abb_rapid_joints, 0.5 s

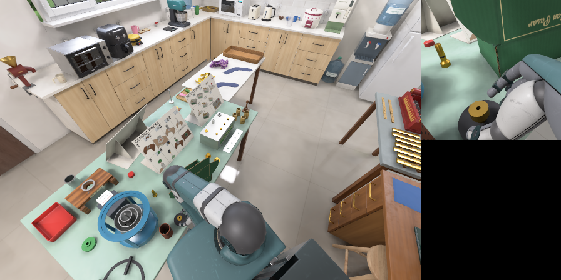R joints -12 109 112 -100 63, 350 100 36, 43 64 -64, 83 -55 0, 33, tips 15 13 125, 15 79 126, 6 43 74. Torso joints 894. Base. Camera 5 131 1063, 55 -36 -76, -55 -84 0
MoveAbsJ [-12.0,109.2,111.7,-100.3,63.3], vmax, fine, tool0;
g_MoveTo 33.4;
Set_thumb [15.0,12.9,124.5];
Set_index [15.4,79.4,125.9];
Set_middle [6.3,43.2,74.4];
Set_torso [894.0];
Set_base [0.0,0.0,0.0];

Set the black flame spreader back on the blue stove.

MoveAbsJ [-13.1,109.4,109.8,-98.4,62.9], vmax, fine, tool0;
g_MoveTo 22.9;
Set_thumb [14.9,18.2,124.5];
Set_index [14.5,75.6,125.7];
Set_middle [6.3,43.0,74.5];
